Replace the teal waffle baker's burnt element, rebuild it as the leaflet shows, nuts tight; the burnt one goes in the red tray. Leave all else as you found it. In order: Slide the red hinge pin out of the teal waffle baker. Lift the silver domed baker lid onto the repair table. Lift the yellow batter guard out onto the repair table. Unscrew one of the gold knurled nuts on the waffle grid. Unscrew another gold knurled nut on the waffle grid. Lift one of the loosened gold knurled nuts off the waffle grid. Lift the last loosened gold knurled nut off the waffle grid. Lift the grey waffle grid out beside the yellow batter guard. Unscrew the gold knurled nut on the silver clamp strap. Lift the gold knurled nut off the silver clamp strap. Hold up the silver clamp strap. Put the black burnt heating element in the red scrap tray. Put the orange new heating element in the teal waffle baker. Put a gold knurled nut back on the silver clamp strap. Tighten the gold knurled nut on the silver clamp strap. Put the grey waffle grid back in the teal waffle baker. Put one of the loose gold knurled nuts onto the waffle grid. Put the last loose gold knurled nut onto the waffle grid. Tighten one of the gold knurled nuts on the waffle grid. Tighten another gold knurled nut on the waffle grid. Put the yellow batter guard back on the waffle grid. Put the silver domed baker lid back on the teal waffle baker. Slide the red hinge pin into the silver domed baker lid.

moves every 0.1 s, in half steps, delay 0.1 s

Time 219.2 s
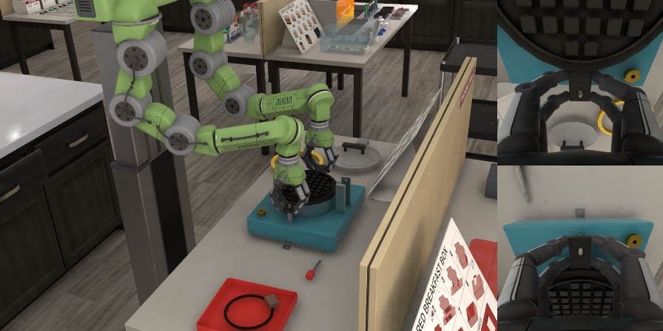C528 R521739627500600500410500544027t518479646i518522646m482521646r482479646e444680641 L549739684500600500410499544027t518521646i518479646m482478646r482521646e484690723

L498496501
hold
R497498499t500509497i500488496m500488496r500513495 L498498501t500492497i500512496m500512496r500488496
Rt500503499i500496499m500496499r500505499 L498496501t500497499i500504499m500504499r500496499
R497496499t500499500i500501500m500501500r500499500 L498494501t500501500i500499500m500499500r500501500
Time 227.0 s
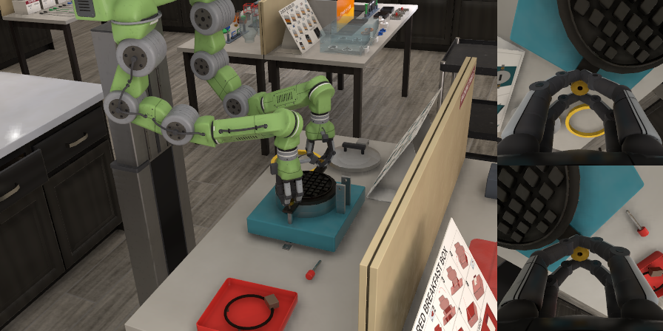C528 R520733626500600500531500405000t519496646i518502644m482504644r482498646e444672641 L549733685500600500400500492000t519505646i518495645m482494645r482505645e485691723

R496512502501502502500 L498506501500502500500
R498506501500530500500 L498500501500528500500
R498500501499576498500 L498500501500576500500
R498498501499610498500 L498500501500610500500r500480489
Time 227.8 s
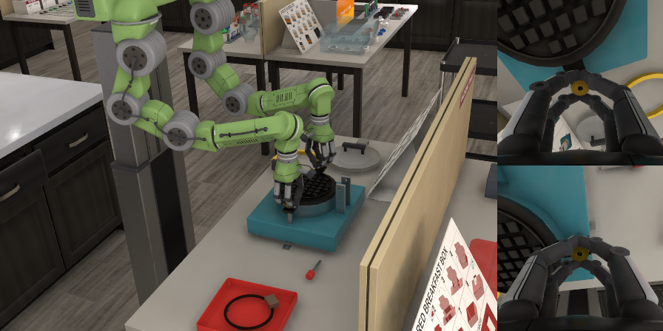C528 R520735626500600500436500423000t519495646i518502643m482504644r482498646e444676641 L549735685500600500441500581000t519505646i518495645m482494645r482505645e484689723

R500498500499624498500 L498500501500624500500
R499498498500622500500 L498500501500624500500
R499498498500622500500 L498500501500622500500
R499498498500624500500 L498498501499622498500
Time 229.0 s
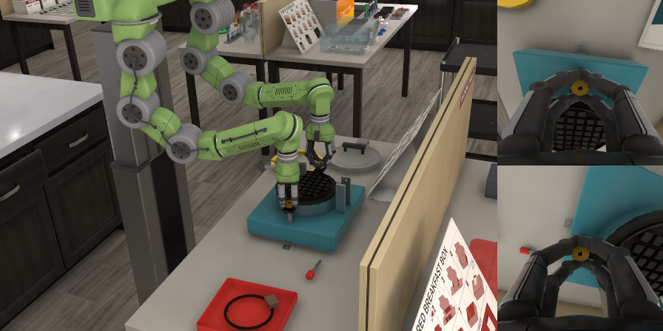C528 R520735626500600500524500597000t519495646i518502643m482505644r482499645e446687640 L549735685500600499589500454000t519505646i518495645m482494645r482505645e483678724

R499498498500624500500 L498500501502624499500
R499498498500622500500m500481490 L498500501500624500500
R499498498500622500500 L498498501498622501500
R499498498500622500500 L498498501499622498500
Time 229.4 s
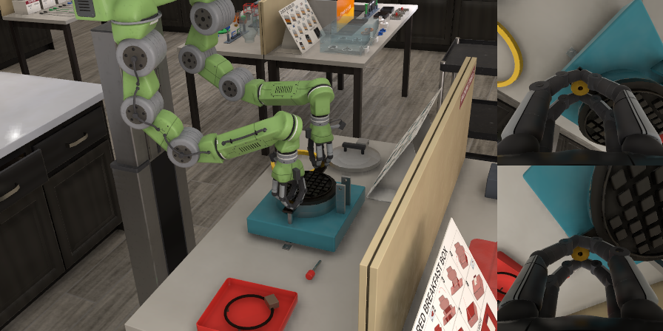C528 R520735626500600500590500543000t519495646i518502643m482505644r482499645e446690640 L549735685499600500520500402000t519505646i518495645m482494645r482505645e483675724

R499498498500624500500 L498500501499622498500
R497498499500622500500 L498500501500622500500
R497498499500622500500 L498500501500624500500
R497498499500596500500 L498500501500598500500
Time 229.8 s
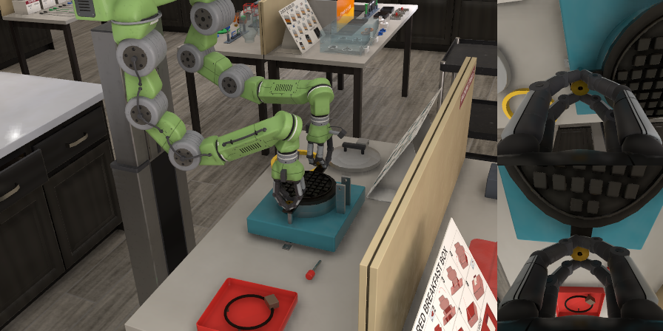C528 R520735626500600500590500457000t519495646i518502643m482504644r482498646e447693640 L549735685500600500436500423000t519505646i518495645m482494645r482505645e483672724

R497498499500550500500 L498498501500548500500
L498498501500512500500
hold
hold
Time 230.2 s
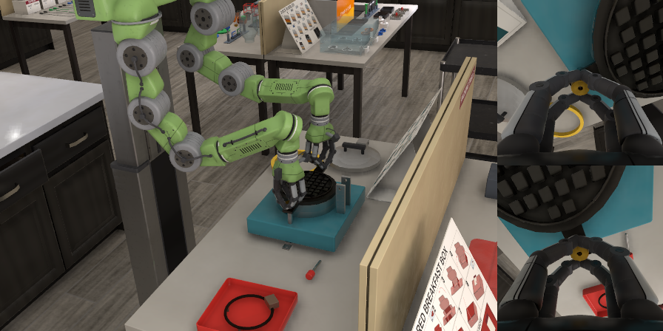C528 R520735626500600500571500429000t519495646i518501643m482504644r482498646e447694640 L549735685500600500415500448000t519505646i518495645m482494645r482505645e483670724

R498496501t499513493i500486493m500485492r500518489 L500498500t500488494i500518491m500517491r500483491
R498496501500498500500t499505496i500496498m500494497r500507495 L502496499500498500500t500496497i500508496m500507496r500493496
R498496501500496500500t499495499i500508502m500506501r500493499 L502494499500496500500t500505500i500496500m500496500r500505500
R500496500500488500500t499491501i500512503m500510502r500488501 L502496499499488498500t500508501i500491501m500492501r500508501
R500496500500448500500t499489502i500514503m500512503r500487502e498488501 L499496498499448498500r500508501
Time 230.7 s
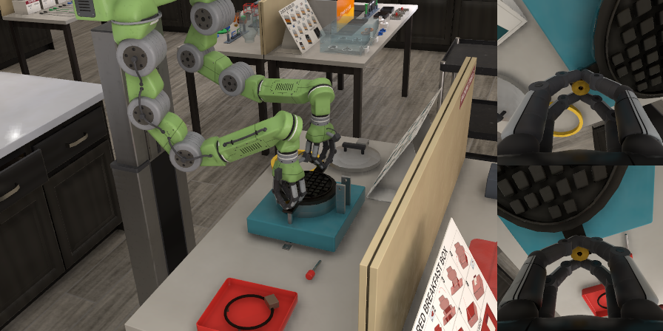C528 R520735626500600500572500431000t519493645i518503644m482505644r482496644e447694640 L550735685499600500416500446000t519508646i518494645m482493645r482507645e483670724

R498496501500404500500t500491502i500513503m500510503r500489502 L497496499500406500500t499505501m500494502r500508502
R496498502500382500500i500505501m500504501r500492501 L497498499500382500500m500497501r500506501
R498500501502378499500t500501500i500501500m500500501r500499500 L499500498500376500500t500501500r500502500
R498500501500378500500i500498500m500498500r500502500 L499498498500378500500r500499500
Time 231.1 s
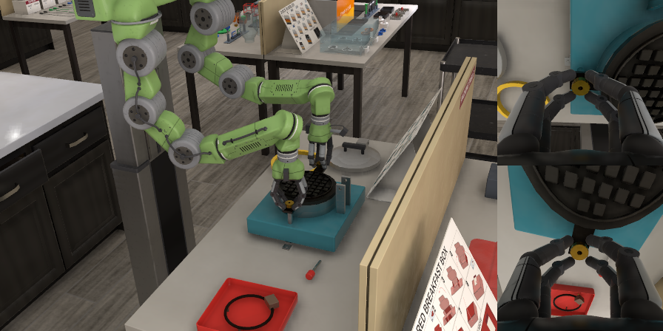C528 R520734626500600500600500492017t518483647i518516647m482516647r482483647e447691640 L550735685500600500468500405012t518514647i518486646m482486647r482516647e483673724

R498500501500378500500 L498498501500378500500
R498498501500378500500m500499499 L498498501500378500500
R498498501500378500500 L498498501500376500500
R498498501500378500500 L498498501500378500500
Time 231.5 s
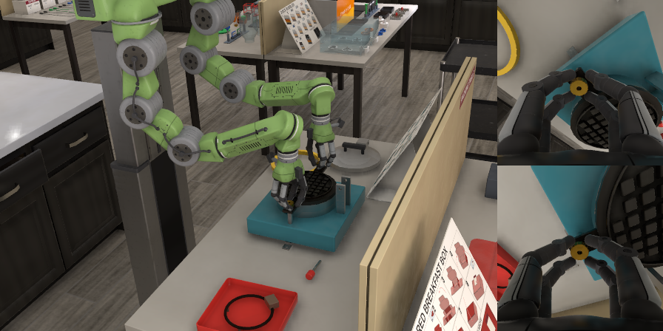C528 R520734626500600500569500572013t518486647i518514647m482514647r482485647e446689640 L550734685500600500554500416012t519514647i518486646m482486647r482514647e483677724

R497500499500378500500 L498500501500378500500
R498500501500378500500 L498500501500378500500
R498500501500378500500 L498500501500378500500
R498498501500378500500 L497498499500378500500
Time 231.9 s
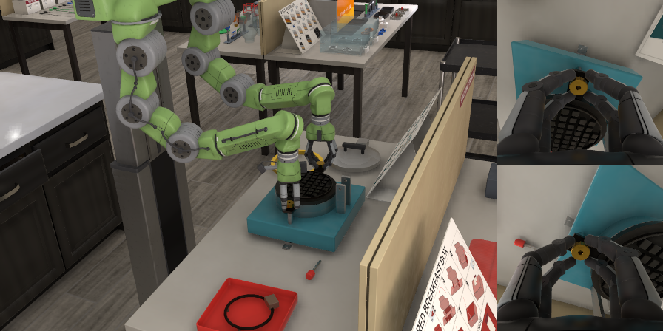C528 R520735626500600500498500600012t518486647i518514647m482514646r482486647e446686640 L550734685500600500598500478013t519514647i518486646m482486647r482514647e483681724

R498498501500378500500e496478500 L498498501501378502500
R498498501500378500500 L498498501501378502500
R496498502500378500500 L498500501500378500500
R498498501501376497500 L497500499500378500500
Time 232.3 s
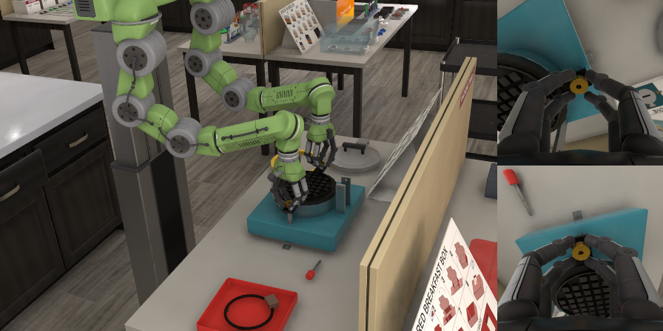C528 R520734626499600500415499553012t518486647i518514647m482514646r482486647e446682640 L550734685500600500571500570013t519514647i518486646m482486647r482514647e484684724

R498500501502376499500 L498498501500378500500
R497500499500378500500 L498498501500378500500
R497500499500378500500 L498498501500378500500
R498498501499378498500 L497500499500378500500
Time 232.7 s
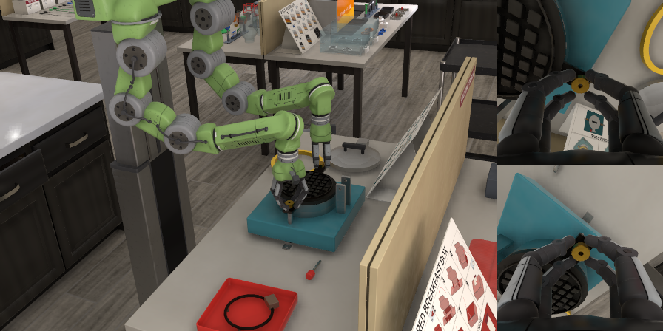C528 R520735626499600500403500477012t518486647i518514647m482514646r482486647e445679640 L550734685500600500502500600013t519514647i518486646m482486647r482514647e484688723

R498498501499378498500 L498500501500376500500
R498498501500378500500 L498498501500376500500
R497498499500378500500 L498498501500378500500
R498498501500378500500 L498498501500378500500
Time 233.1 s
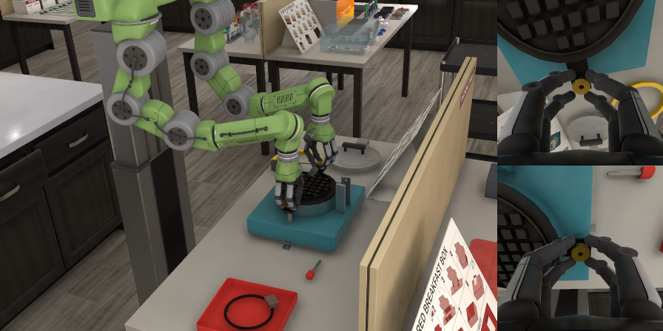C528 R520734626500600500466500406012t518486647i518514647m482514646r482486647e445676641 L550734685500600500416500555013t519514647i518486646m482486647r482514647e485691723

R498498501500386500500 L498500501500386500500
R498498501500426500500 L498500501500428500500
L498498501499472498500
hold
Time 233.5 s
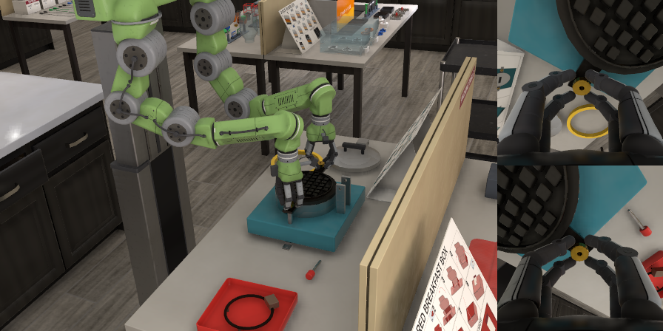C528 R520734626500600500531500405012t518486647i518514647m482514646r482486647e444673641 L550735685500600500400500493013t519514647i518486646m482486647r482514647e486693722

R496500502500500500500
hold
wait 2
R497498499 L496498500
R497496499
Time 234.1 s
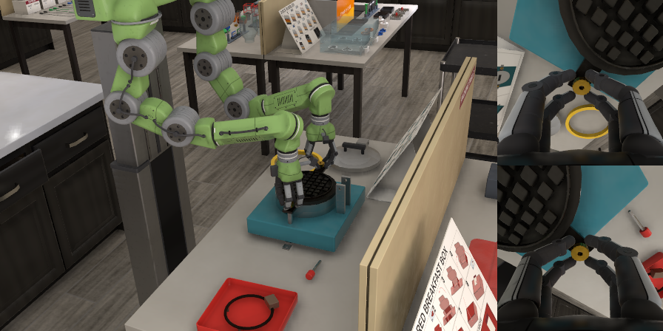C528 R520735626500600500531500405012t518486647i518514647m482514646r482486647e444673641 L550734685500600500400500492013t519514647i518486646m482486647r482514647e486693723

hold
hold
hold
R496500502500502500500t500505500i500494500m500496500r500505500 L498500501501502502500t500495500i500505500m500506500r500495500
R496502502 L496500502499504503500
